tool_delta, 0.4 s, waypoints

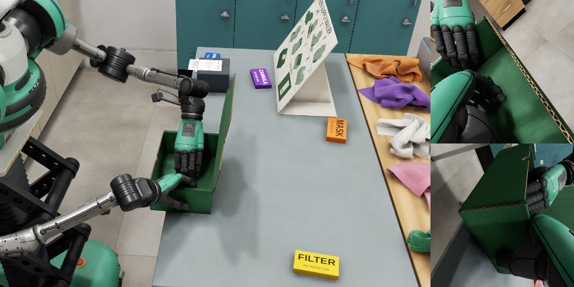R -59 891 925, 61 79 4, 8 -12 99, 6, tips 13 51 123, 21 71 125, 4 73 125, -12 74 122, -28 75 109. L -68 902 1096, 0 100 -1, 12 1 99, 58, tips 14 -9 124, 20 -81 126, 4 -83 125, -12 -83 121, -27 -86 110. Base. Camera 1719, 1 60 80, 100 -2 0

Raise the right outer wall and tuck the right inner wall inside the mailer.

R507495513501500498494t503514494i500493498m500497499r500498500l500499500 L500501498500501500498t501497501i501499500m500501500l500501500 B500500500
